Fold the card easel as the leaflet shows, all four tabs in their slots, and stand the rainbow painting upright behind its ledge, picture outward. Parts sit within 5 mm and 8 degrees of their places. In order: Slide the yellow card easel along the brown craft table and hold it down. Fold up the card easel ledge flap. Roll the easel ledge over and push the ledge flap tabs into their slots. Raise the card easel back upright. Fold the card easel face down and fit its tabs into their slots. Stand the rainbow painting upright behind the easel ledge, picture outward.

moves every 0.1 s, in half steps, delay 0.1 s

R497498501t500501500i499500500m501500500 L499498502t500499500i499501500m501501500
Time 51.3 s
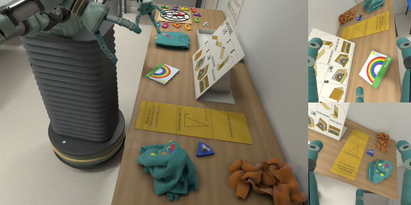C542 R484581418583555498488513402142t500418647i571541647m429541647e381574382 L507608517537549421407513465142t500582647i571459647m429459647e492607628

R496498502517512499500t500509500i492496500m508496500e500498500 L499498502492490516500t500495500i496503500m504503500
R496498502544530497500t500512500i490494500m510494500e502498501 L499498502481474542500i496502500m504502500
R496498502569546496500t500511500i491494500m509494500e500500500 L498498503470460566500t500496500i496502500m504502500
R497498501582554497500t500507499i491495499m509495499e500498500 L496498502464452579500t500496500i496502500m504502500
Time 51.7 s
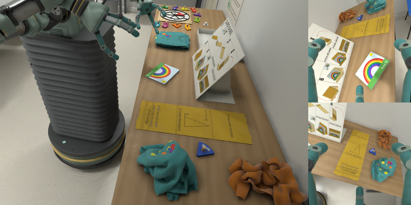C542 R484581418583555497476532408124t500430647i561535647m439535647e381573382 L507608517537549421411493455137t500577647i566462647m434462647e492610627

R497498501568544498500t500506500i491495500m509495500 L497498501470460566500i496502500m504502500
R497498501543528499500t500505500i491495500m509495500 L497498501482474540500t500497500i496502500m504502500
Rt500506500i490494500m510494500 Lt500497500i496502500m504502500
Rt500507500i490494500m510494500 Lt500497500i497502500m503502500
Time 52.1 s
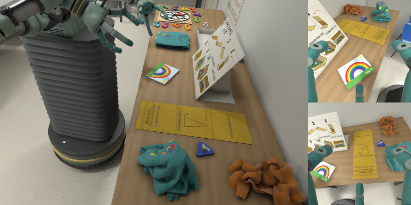C542 R484581418583555498460557428105t500437647i551530647m449530647e381574382 L507608517536549421427463443128t500573647i562464647m438464647e492614624

Rt500508500i490494500m510494500 Lt500497500i497502500m503502500
Rt500508500i490494500m510494500 Lt500497500i497502500m503502500
Rt500508500i490494500m510494500 Lt500497500i496502500m504502500
Rt500508500i490494500m510494500 Lt500497500i496502500m504502500
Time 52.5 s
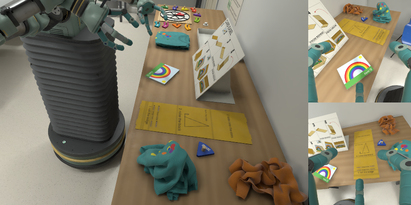C542 R484581418583555498460557429079t500446647i539522647m461522647e381574382 L507608517537549421427462443119t500568647i558467647m442467647e492615624

R494496501t500509500i489494500m511494500 L498496503t500497500i496502500m504502500
R493496503t500512500i489494500m511494500 L497494505t500497500i496502500m504502500
Rt500512500i490494500m510494500 Lt500497500i496502500m504502500
Rt500512500i495497500m505497500 Lt500496500i496502500m504502500
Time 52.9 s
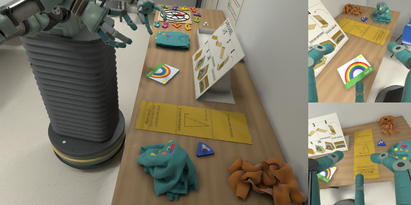C542 R483581418583555498460557428051t500459647i526515647m474515647e381574382 L507608517537549421427462443109t500565647i553469647m447469647e492614624

Rt500512500i496498500m504498500 Lt500496500i496502500m504502500
Rt500504500i498498499m503499499 L499498502t500496500i496503500m504503500
Rt500506498i489494496m511494496 Lt500496500i496503500m504503500
Rt500505500i499500500m501499500 Lt500496500i496503500m504503500
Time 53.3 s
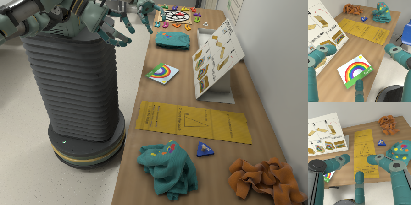C542 R483581418583555498460557428035t500471647i521512646m480512646e381574382 L507608518537549421427462443099t500560647i548472647m452472647e492614624

Rt500507498i493496497m506496497 Lt500496500i496502500m504502500 B500498500
Rt500500501i504502502m495502502 Lt500496500i496502500m504502500 B499492500
R496498500t500500501 Lt500496500i496502500m504502500 B497483501
Ri505503502 Lt500497500i496502500m504502500 B495473501
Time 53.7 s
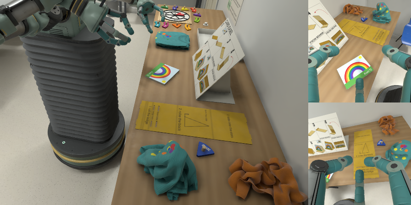C542 R483580418583555498460557428027t500476646i517510646m482510646e380574381 L507608517537548421427462443088t500555647i544475647m456475647e492614623

Rt500501500 Lt500496500i496502500m504502500 B493464501
Lt500496500i496503500m504503500 B492455501
Lt500495500i496503500m504503500 B491448501
Lt500495500i496503500m504503500 B490442502
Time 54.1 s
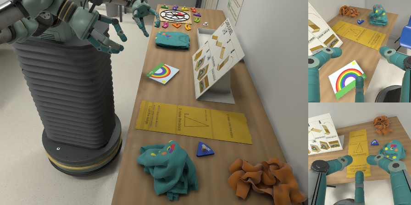C542 R477580403583555498460557428032t500476647i521512647m479512647e376574368 L501608502537549421427462443078t500550647i539477647m461477647e487614610

Lt500495500i495502500m505502500 B489437502
Lt500495500i495502500m505502500 B488433502
Lt500495500i495502500m505502500 B487432502
Lt500495500i495503500m505503500 B488431502
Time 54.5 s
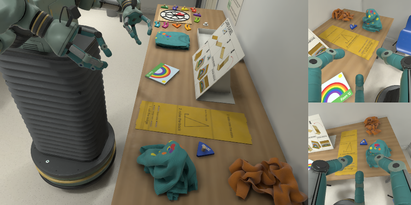C542 R468581378583555498461557428032t500476647i521512647m479512647e367574344 L491608477537549421428462442066t500544647i534480647m466480647e477614587

Lt500495500i495503500m505503500 B488432502
Lt500495500i495503500m505503500 B489435502
Lt500494500i495503500m505503500 B489440502
Lt500494500i495503500m505503500 B490445501
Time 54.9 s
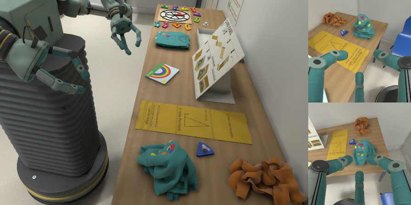C542 R458581349583555499461558428032t500476647i521512647m479512647e357574312 L481608448538549421428462442051t500536647i527484647m473484647e464614556

Lt500494500i495503500m505503500 B491452501
Lt500494500i495503500m505503500 B493460501
Lt500494500i495503500m505503500 B495469501
Lt500494500i495503500m505503500 B496478501
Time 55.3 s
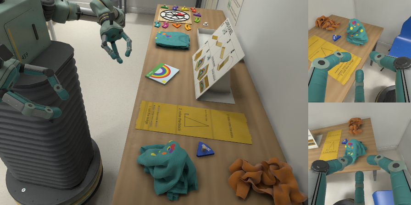C542 R452581332583555499462558428032t500476647i521512647m479512647e351574295 L474608432538549422428462441036t500528647i521487647m479487647e457614540

Lt500494500i495503500m505503500 B498488500
R500494507 Lt500494500i495503500m505503500
Lt500494500i495503500m505503500
Lt500494500i495503500m505503500
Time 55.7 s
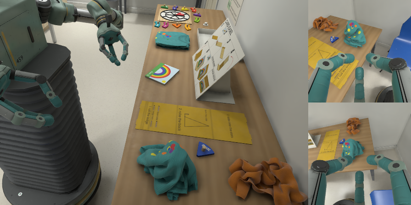C542 R451581330583555499461557428032t500476647i521512647m479512647e350574292 L474608430538549421428462442024t500522647i516490647m484490647e456614537

Lt500494500i495503500m505503500
Lt500494500i495503500m505503500
Lt500494500i495503500m505503500
Lt500494499i495503499m505503499
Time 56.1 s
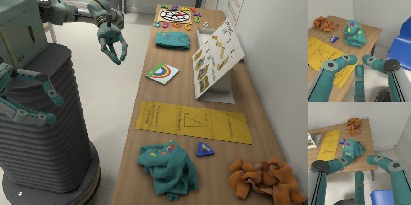C542 R452581330583555499461557428032t500476647i521512647m479512647e350574292 L474608430538549421428462442010t500514647i511494647m489494647e457614537

Lt500494499i495504499m505503499
Lt500495500i495503500m505503500
Lt500496500i496502500
Lt500499499i497502498m503502498
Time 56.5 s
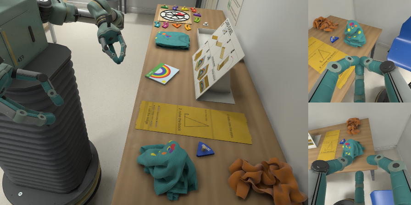C542 R452581330583555499461557428032t500476647i521512647m479512647e350574292 L474608430538549421428462442000t500509647i507497648m493496648e457614537

Lt500495498i492504496m507504496
Lm507504496
R497502501 L499502502
R496514502e503516499 L499514502e500516500
R496530502e503534499 L499532502i493504496e500534500
R496550502e501552498 L498550503e498552499
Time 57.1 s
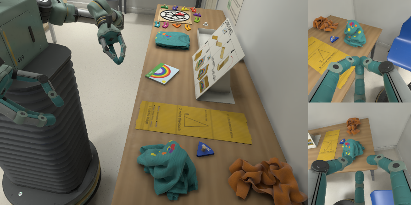C542 R452582330583555499461557428032t500476647i521512647m479512647e350574292 L474609430538549421428462442000t500508647i506497648m494496648e457615537

R497562501e498562499 L498562503e496564502
R497562501e498562499 L498560503e497564501
R496562500e500562500 L497560501i494504496e497562501
R496552500e501558498 L497552501e500556500
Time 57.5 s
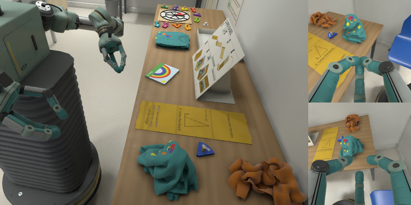C542 R452593330583555499461557428032t500476647i521512647m479512647e350586292 L474621430538549422428462442000t500508647i506497648m494497648e456627537

R496548500e503554499 L497548501m506504496e501552498
R497538501e506548499 L499538502e505544496
R497524501e506534499 L499522502e507530497
L499508502
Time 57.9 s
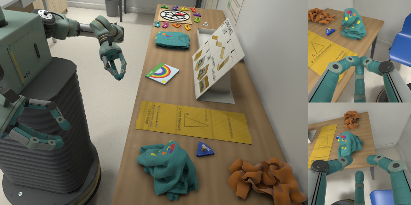C542 R452600330583555499461557428032t500476647i521512647m479512647e350592292 L474628430538549421428462442000t500508647i506497648m494497647e456633537

R496500502
hold
hold
hold
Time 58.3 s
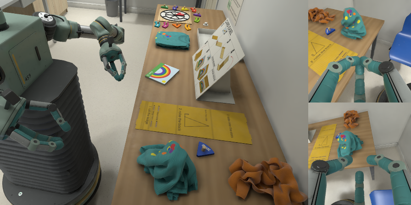C542 R452601330583555499461557428032t500476647i521512647m479512647e350594292 L474628430538549421428462442000t500508647i506497648m494497647e457634536

hold
Re515520495
Re529536492
Re535546489
Lt500496498i494503497m505504497
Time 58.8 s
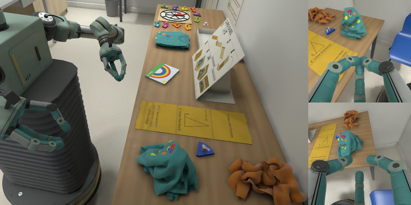C542 R452601330583555499461557428032t500476647i521512647m479512647e351596292 L474628430538549421428462442000t500508647i506497648m494497647e457635537

hold
hold
Lt500496497
hold
hold
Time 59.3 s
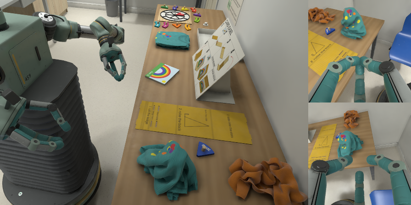C542 R452601330583555499461557428032t500476647i521512647m479512647e354600291 L474628430538549421428462442000t500508647i506497648m493497647e457635536

Lt500496498
Re506508499
Re514516497
hold
Li495503497
hold
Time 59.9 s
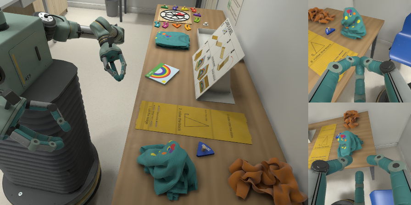C542 R452601330583555499461557428032t500476647i521512647m479512647e356602291 L474628430538549421428462442000t500508647i506497648m493497647e457635537

hold
hold
hold
hold
hold
hold
Lt500496498
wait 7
R510502506502502501500 L504498500496494510500
R528506515506506502500e540490497 L514500500494488520500e503504495
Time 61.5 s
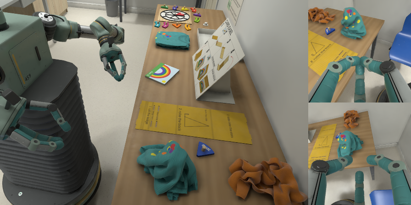C542 R452601330583555499461557428032t500476647i521512647m479512647e357603291 L474628430538549421429461441000t500508647i506497647m493497647e457635536

R558514532512510503500e578476497 L529504495489478540500m505503497e509514478
R587520545517516506500e599448504 L543506492484470556500
R612532563524522508500e635452507 L551508490481462568500
R630538579527526510500 L556506490480458573500
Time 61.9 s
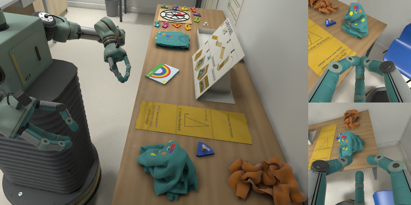C542 R457603333583556500459560431032t500476647i521512647m479512647e363604290 L479629429536552423447443437000t500508647i506497647m493497647e458636534

R633548596527528510500 L557510489482456574500
R617554607522526509500 L559512490482454574500
R582560606519522507500 L559514490482454574500
R556562606517518506500 L554516489482452574500
